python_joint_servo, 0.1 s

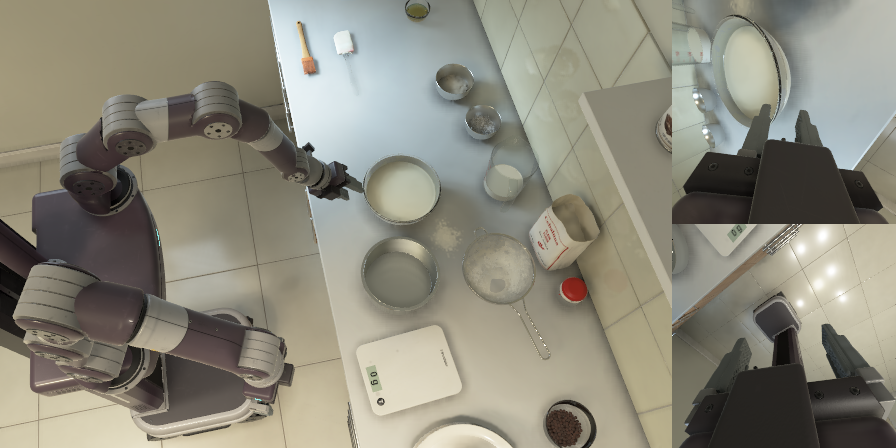R joints 21 6 4 118 0 53 2, 355 -299 1261, 0 0 -100, -38 -92 0, 94. L joints -1 48 28 83 1 -16 -91, 607 180 1005, 61 -1 -80, -80 1 -61, 35. Torso joints 890. Camera 445 -510 2351, 7 41 -91, 98 -20 -1
right.servo_j([0.358, 0.100, 0.067, 2.053, -0.001, 0.923, 0.037])
right.gripper.move(0.094)
left.servo_j([-0.019, 0.831, 0.497, 1.445, 0.020, -0.284, -1.583])
left.gripper.move(0.035)
torso.move(0.890)

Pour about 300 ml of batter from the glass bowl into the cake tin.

pass
